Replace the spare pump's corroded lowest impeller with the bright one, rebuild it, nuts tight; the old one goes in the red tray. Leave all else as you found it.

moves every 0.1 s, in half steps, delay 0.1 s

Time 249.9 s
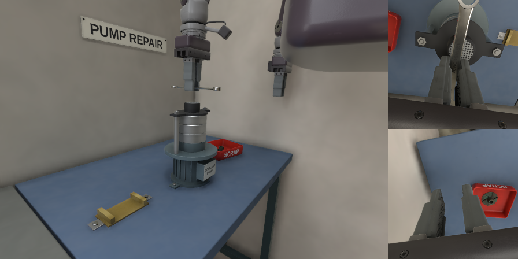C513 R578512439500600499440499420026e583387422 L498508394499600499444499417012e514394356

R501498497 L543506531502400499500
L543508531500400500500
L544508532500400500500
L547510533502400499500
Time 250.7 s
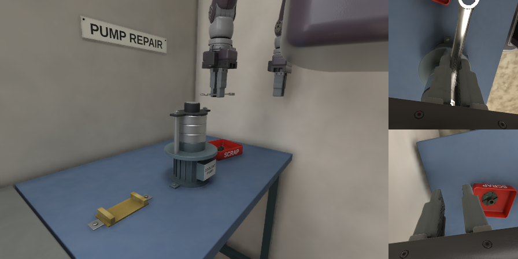C513 R578512440500600499440499420026e583387422 L518513410499600499578500437012e525401366

L549516537502428499500
L539512528502448499500
L522506515500472500500
hold
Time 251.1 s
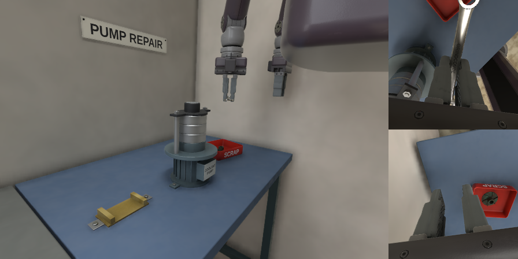C513 R578512440500600499440499420026e583387422 L528516418500600500598500481012e531407371

hold
hold
hold
L477502504503496501500
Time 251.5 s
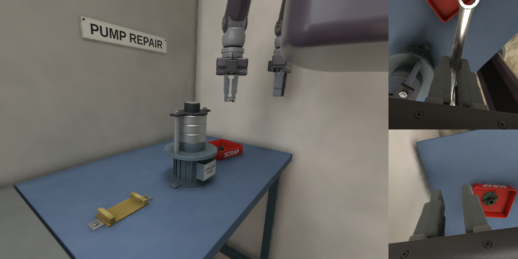C513 R578512439500600499440499420026e583387422 L528516418500600499598500482012e532408372

L452506509503490501500
L428512516500486500500
L416514518500482500500
L424514516503484501500
